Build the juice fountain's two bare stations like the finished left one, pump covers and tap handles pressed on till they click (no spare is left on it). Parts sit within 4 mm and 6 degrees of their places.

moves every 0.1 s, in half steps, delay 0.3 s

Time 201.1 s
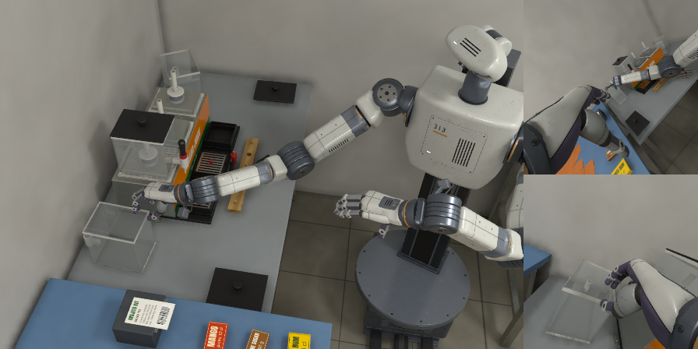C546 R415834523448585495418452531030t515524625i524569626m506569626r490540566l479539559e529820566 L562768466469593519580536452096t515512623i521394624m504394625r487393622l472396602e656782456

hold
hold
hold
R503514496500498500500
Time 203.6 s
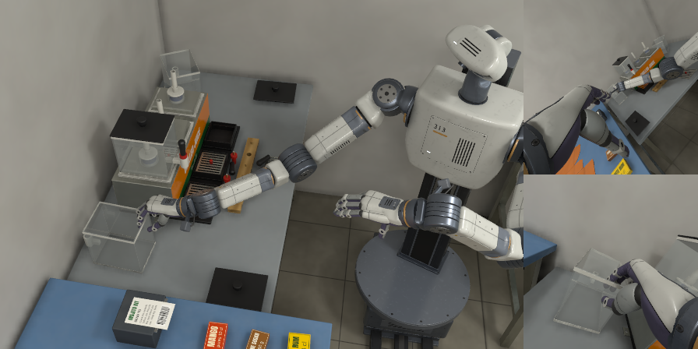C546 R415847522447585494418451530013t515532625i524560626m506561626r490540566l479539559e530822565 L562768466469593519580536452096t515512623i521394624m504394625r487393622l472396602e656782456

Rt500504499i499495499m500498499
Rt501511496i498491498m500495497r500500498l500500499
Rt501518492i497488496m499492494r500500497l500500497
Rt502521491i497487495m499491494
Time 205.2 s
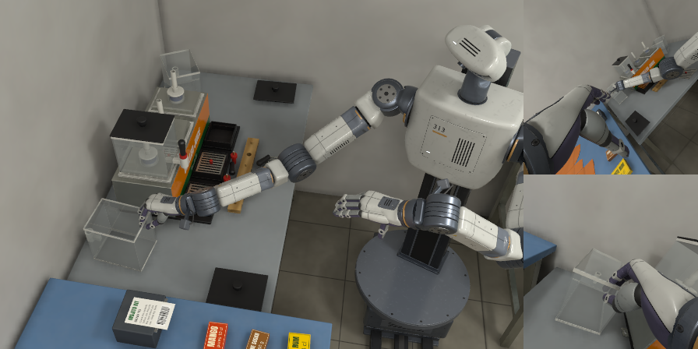C546 R415845522448585494418452530000t515537624i523553626m506551624r490541558l479540552e530822565 L562768466469593519580536452096t515512623i521394624m504394625r487393622l472396602e656782456

Rr499501499l500501499
hold
hold
R500496500500500504500
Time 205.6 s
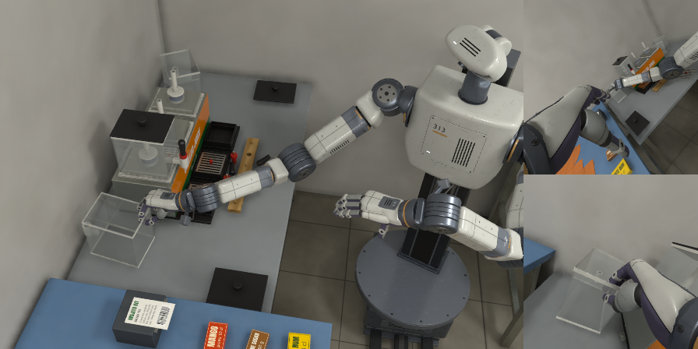C546 R415841522447585494418451530000t515537624i524552625m506551624r490542556l478541551e530822565 L562768466469593519580536452096t515512623i521394624m504394625r487393622l472396602e656782456

hold
hold
hold
hold
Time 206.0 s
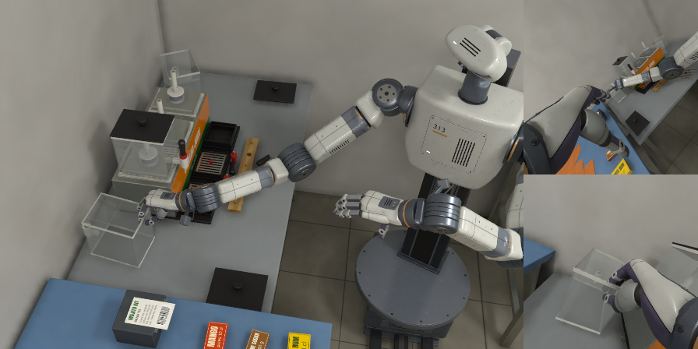C546 R415841522447584493418451530000t515537624i524552625m507551624r489543556l478542551e530822565 L562768466469593519580536452096t515512623i521394624m504394625r487393622l472396602e656782456

hold
R503496501
hold
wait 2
R522496509501494502500e506526532
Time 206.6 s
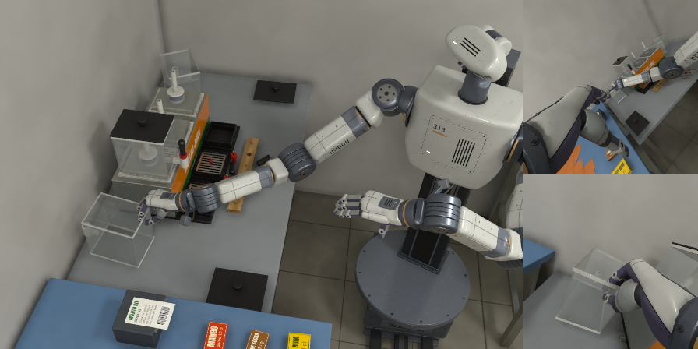C546 R415841522446584494418450530000t515537624i524552625m507551624r489543556l478542551e530822565 L562768466469593519580536452096t515512623i521394624m504394625r487393622l472396602e656782456

R546494518501486502500
R572496530500476500500
R589494538500472500500
R600494543500468500500
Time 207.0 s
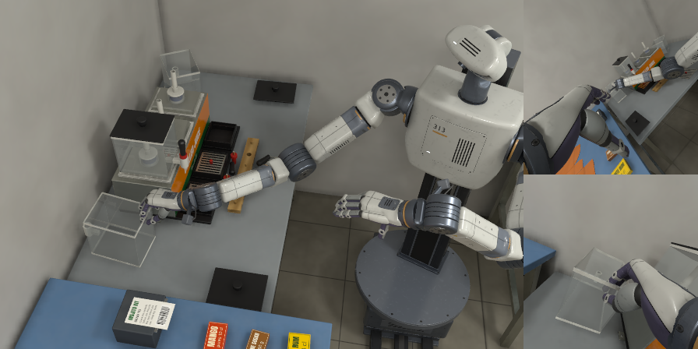C546 R418840523447584493418450528000t515537624i524552625m507552624r489543556l478542551e530823567 L562768465469593519580536452096t515512623i521394624m504394625r487393622l472396602e657782456

R606494543500466500500
R606494543500466500500
R606494543502466499500m499495498
R605494543501468497500e540508618
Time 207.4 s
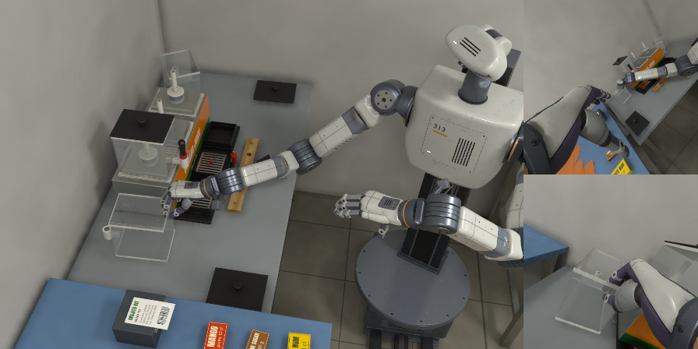C546 R435840530450585483413451512000t515537624i524552625m507551624r489543556l478542551e537837587 L562768466469593519580536452096t515512623i521394624m504394625r487393622l472396602e657782456

R604494542499468498500
R604494542499466498500
R605494543499466498500
R605494543499466498500
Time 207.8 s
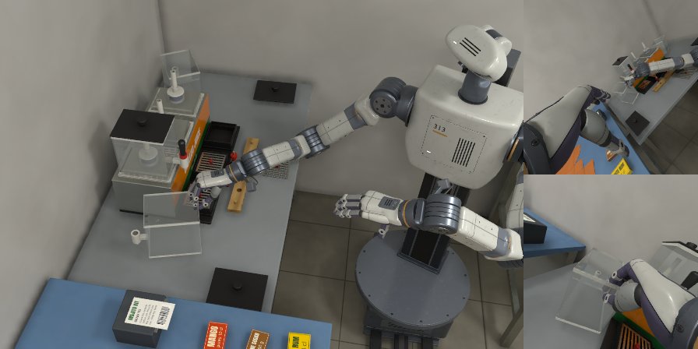C546 R456840537456586473412453492000t515537624i524552625m506552625r489543556l478542551e546842610 L562768466469593519580536452096t515512623i521394624m504394625r487393622l472396602e657782456

R602494542500468500500
R599494542500468500500
R594496540499470498500
R578496534497476499500
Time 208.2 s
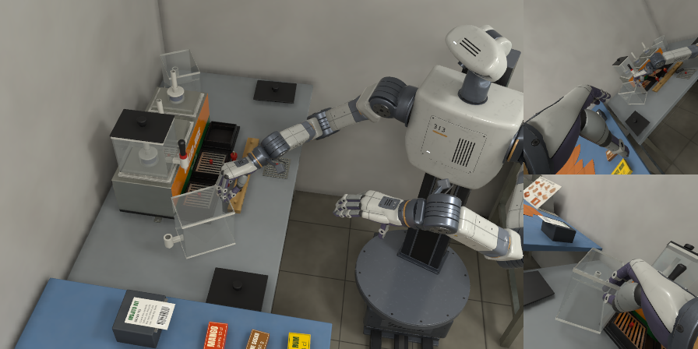C546 R477839545465587464416454472000t515537624i524552625m506552625r489543556l478542551e557840631 L562768466469593519580536452096t515512623i521394624m504394625r487393622l472396602e656782456

R558500525497482499500
R534508515498488501500
R519518508
R509518505498496501500
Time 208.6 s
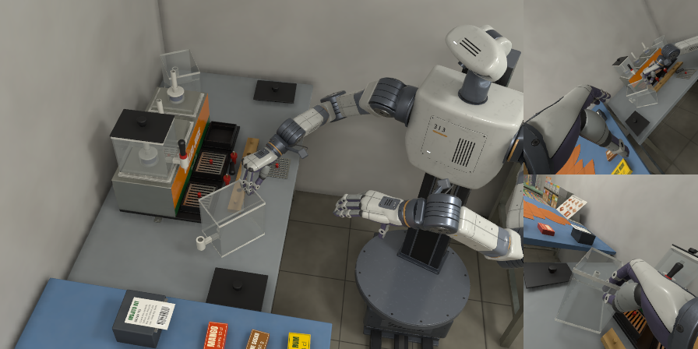C546 R495839552473587459422455457000t515537624i524552625m506552625r489543556l478542551e569834648 L562768466469593519580536452096t515512623i521394624m504394625r487393622l472396602e656782456

R504510503
R501502502497500499500
hold
hold
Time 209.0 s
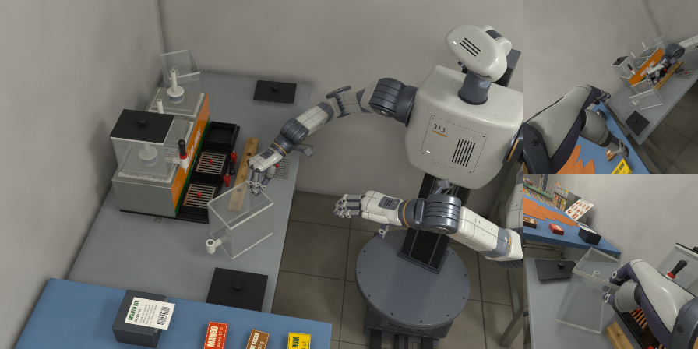C546 R499842553475587457424455453000t515537624i524552625m506552625r489543556l478542551e574832652 L562768466469593519580536452096t515512623i521394624m504394625r487393622l472396602e656782456

R500498500
hold
hold
R500506500496504502500
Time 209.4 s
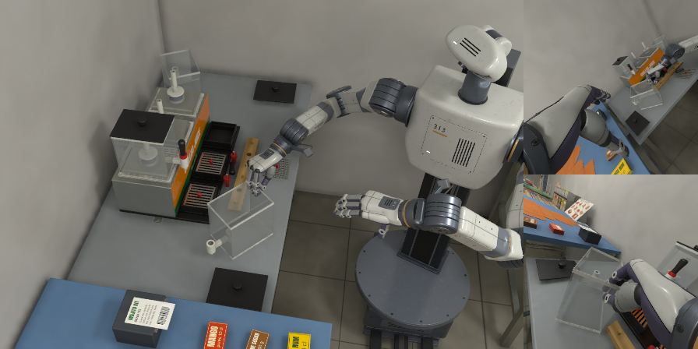C546 R499842553476587457423456453000t515537624i524552625m506552625r489543556l478542551e574832652 L562768466469593519580536452096t515512623i521394624m504394625r487393622l472396602e656782456

R500516500496508502500
R500520500496508502500e521520488
R500518500496506502500
R501514502
R503508501
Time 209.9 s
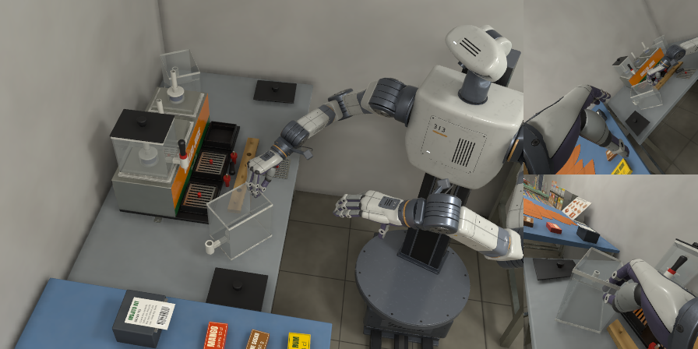C546 R498845553474587457422455456000t515537624i524552625m506552625r489543556l478542551e576834650 L562768466469593519580536452096t515512623i521394624m504394625r487393622l472396602e656782456

R502502499
hold
hold
hold
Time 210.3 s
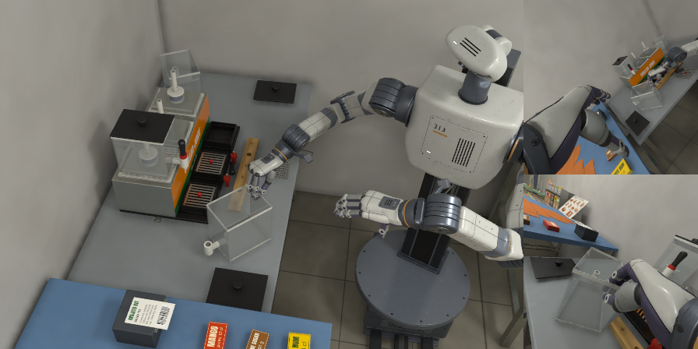C546 R498847553473586457421454458000t515538624i524552625m506552625r489543556l478542551e579836649 L562768466469593519580536452096t515512623i521394624m504394625r487393622l472396602e656782456

hold
R500502500500500500500t501511497i499495498m500497499
R500496500t500499500i500500501m500499500
R500476500t500498500i500502500m500502500
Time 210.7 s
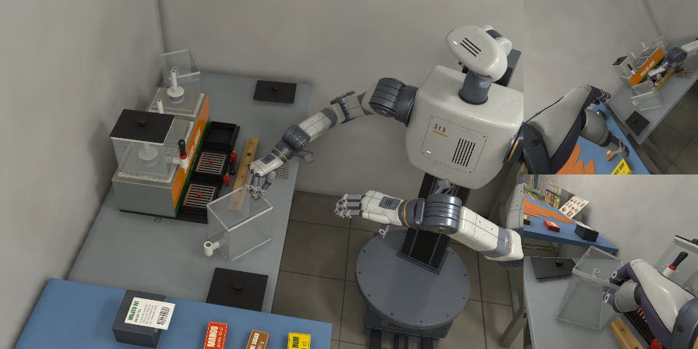C546 R498847553473586457421454458000t515538624i524552625m506552625r489543556l478542551e579837649 L562768466469593519580536452096t515512623i521394624m504394625r487393622l472396602e657782456

R500450500t500496500i500504500m500504500
R499422498t501492500i501513500m500513500r500499502l500499501
R499408498t501486500i500516500m500515500r500498506l501497503
R497416499499496503500t500491500l500498504
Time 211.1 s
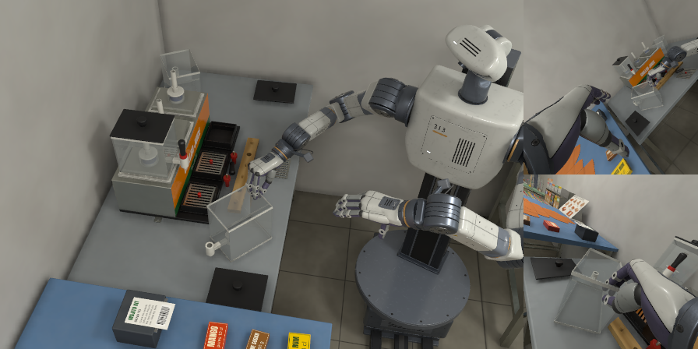C546 R498844553473586457421455458004t514534625i524554626m506553626r489543556l478542551e578836649 L562768466469593519580536452096t515512623i521394624m504394625r487393622l472396602e656782456

R497436499500492504500i499505499r501498504l501498506
R496462500501486506500m500502500r500500505
R494478501502482508500t500501500l501500504
R490496502501476511500
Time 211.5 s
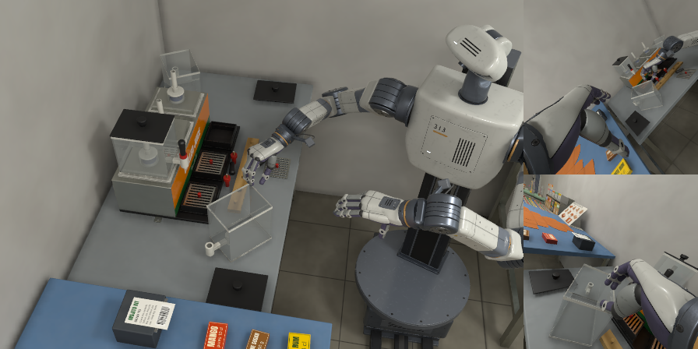C546 R498828553473586456422454457030t515523625i524569626m506568626r490541561l478540554e570832650 L562768466469593519580536452096t515512623i521394624m504394625r487393622l472396602e657782456

R487504502502470514500r500500502l500500502e496452533
R487508502501468517500
R487510502501466517500e489448527
R486510502501464517500e487464515
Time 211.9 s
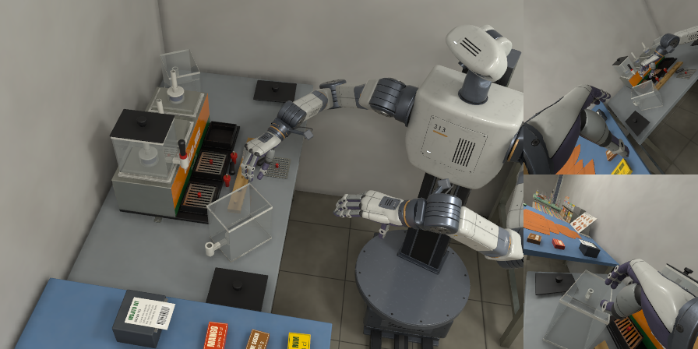C546 R497824553474585453432450446030t515524624i524569625m506569626r490541565l479539559e567826654 L562768466469593519580536452096t515512623i521394624m504394625r487393622l472396602e656782456

R484510503501464517500e486484502
R483508501501464517500e488510488
R485510501501466517500e487526477
R487508500501464517500e485532472
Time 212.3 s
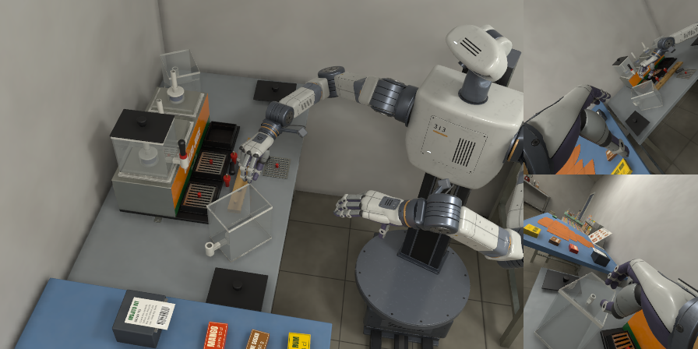C546 R494826553476582449453444432030t515524625i524569625m506569626r490540566l478539560e565816659 L562768466469593519580536452096t515512623i521394624m504394625r487393622l472396602e657782456

R487510502501464517500e479528470
R487508502501462517500
R486508502502464519500
R485508501502464519500
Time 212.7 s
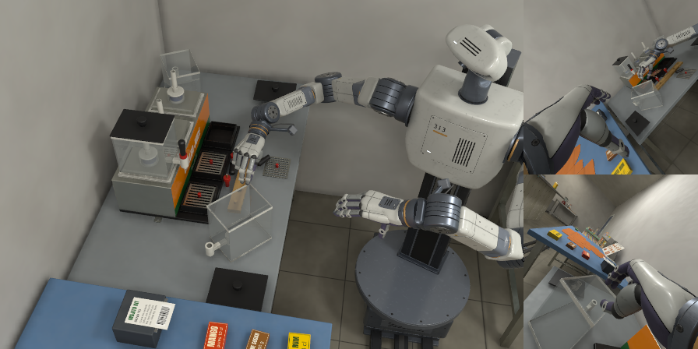C546 R491828554479580444477441423030t515524625i524569625m506569626r490540566l478539560e562819656 L562768466469593519580536452096t515512623i521394624m504394625r487393622l472396602e657782456

R485508501501464517500
R485510501501464517500
R485510501503464516500
R485510501503464516500e455482475
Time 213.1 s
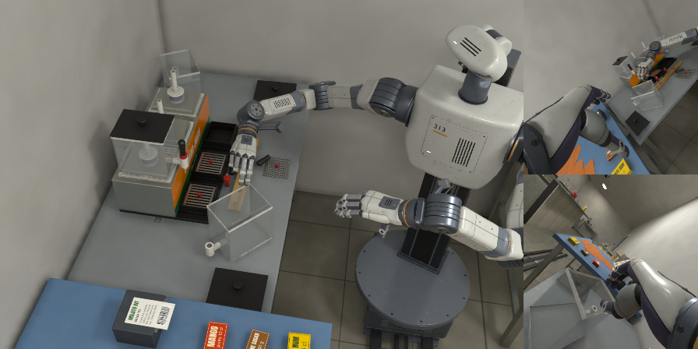C546 R489830554484579441504440420030t515524625i524569625m506569626r490540566l478539560e557824649 L562768466469593519580536452096t515512623i521394624m504394625r487393622l472396602e656782456

R485508501501464517500e456476477
R485508501501466517500
R485508501502466519500
R485508501503466516500
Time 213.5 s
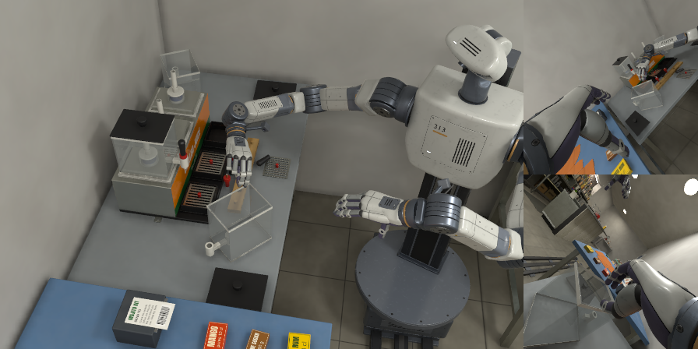C546 R486832554490578438530443423030t515524625i524569625m506569626r490540566l478539560e548822644 L562768466469593519580536452096t515512623i521394624m504394625r487393622l472396602e657782456

R485508501503466516500
R487506502502470514500
R490506502501478511500
R494504501501486506500
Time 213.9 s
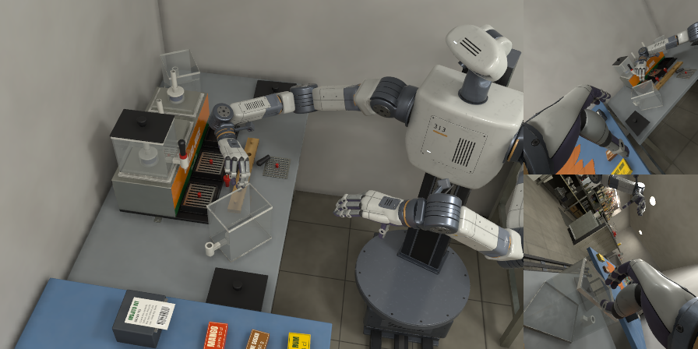C546 R483833554495578437554449433030t515524625i524569625m506569626r490540566l478539560e540818638 L562768466469593519580536452096t515512623i521394624m504394625r487393622l472396602e657782456

hold
hold
hold
hold
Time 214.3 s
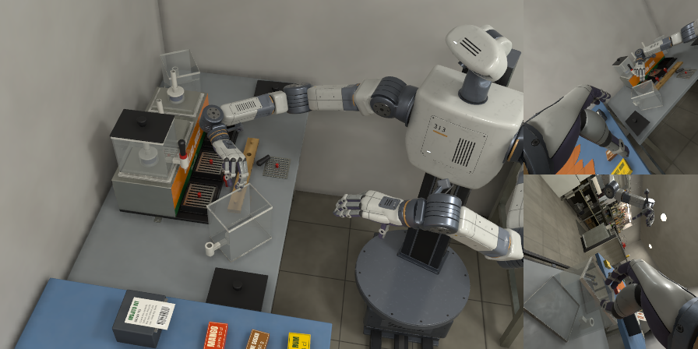C546 R481834554499578437566454441030t515524625i524569625m506569626r490540566l478539560e534814633 L562768466469593519580536452096t515512623i521394624m504394625r487393622l472396602e657782456

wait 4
R500502500
hold
hold
hold
R499514498501496502500
R498530496501494502500
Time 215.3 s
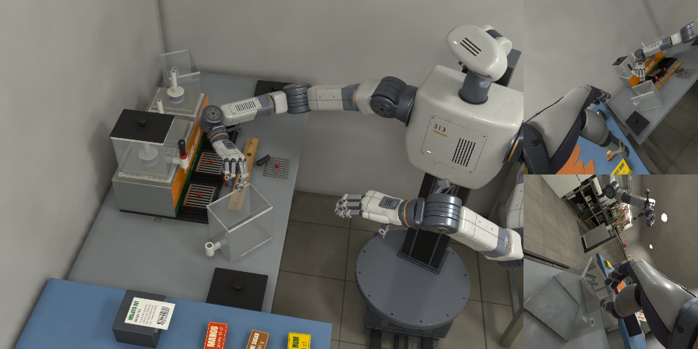C546 R481835554499578438566454441030t515524625i524569625m506569626r490540566l478539560e533813633 L562768466469593519580536452096t515512623i521394624m504394625r487393622l472396602e657782456

R496542497e498506490
R497544499e501508493
R500544500e502512495
R500540500
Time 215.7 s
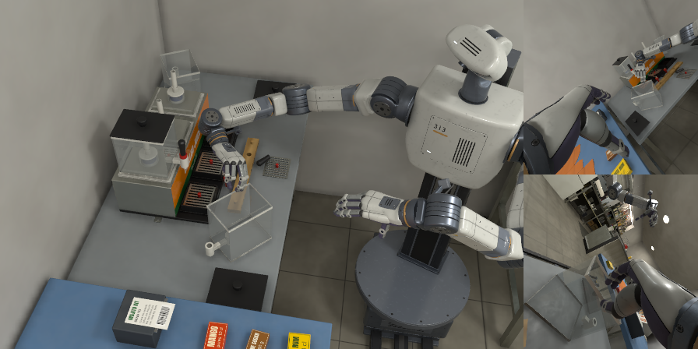C546 R481838553500578438568455443030t515524625i524569625m506569626r490540566l478539560e533814632 L562768466469593519580536452096t515512623i521394624m504394625r487393622l472396602e657782456

R500528500
R500512500
R500506500
hold
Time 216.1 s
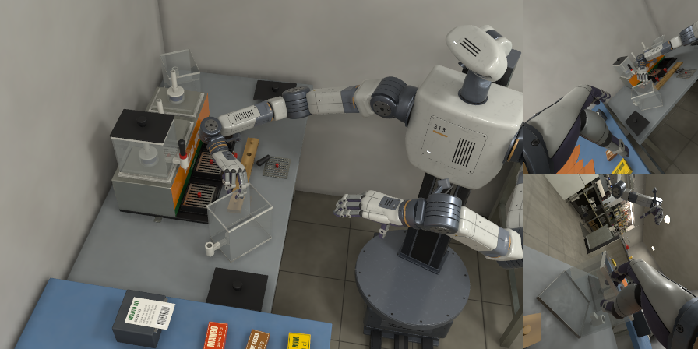C546 R481847553500578438568455443030t515524625i524569625m506569626r490540566l478539560e533816631 L562768466469593519580536452096t515512623i521394624m504394625r487393622l472396602e656782456

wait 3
Rt500505500i500495500m500495500
hold
Rt500505500m500494500
Rt500505500i500495500m500494500
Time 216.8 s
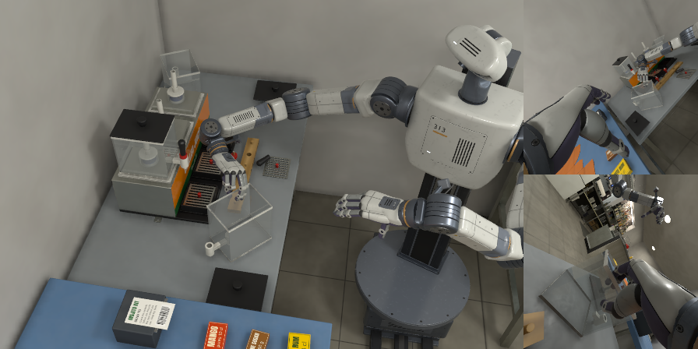C546 R481848553500578438568455443030t515524625i524569625m506569626r490540566l478539560e533817630 L562768466469593519580536452096t515512623i521394624m504394625r487393622l472396602e656782456

Rt500504500i500495500m500494500
Rt500505500i500495500m500494500
Rt500505500i500495500m500494500
Rt500505500i500495500m500494500
